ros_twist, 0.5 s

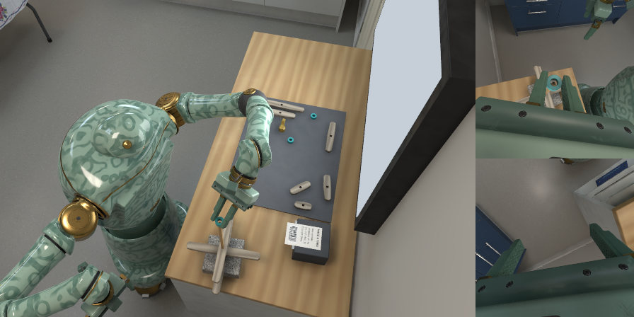R 338 -367 121, 0 0 -100, 9 100 0, 110. L 517 -69 310, -13 -68 -73, -98 18 0, 24. Base. Camera 770 -401 1239, -28 47 -84, 87 49 -1

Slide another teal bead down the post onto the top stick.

right_twist: {linear: {x: 0.000, y: 0.000, z: 0.000}, angular: {x: 0.00, y: 0.00, z: 0.00}}
right_gripper: {position: 0.110}
left_twist: {linear: {x: -0.001, y: 0.000, z: -0.028}, angular: {x: 0.00, y: 0.00, z: 0.00}}
left_gripper: {position: 0.000}
cmd_vel: {linear: {x: 0.000, y: 0.000}, angular: {z: 0.000}}
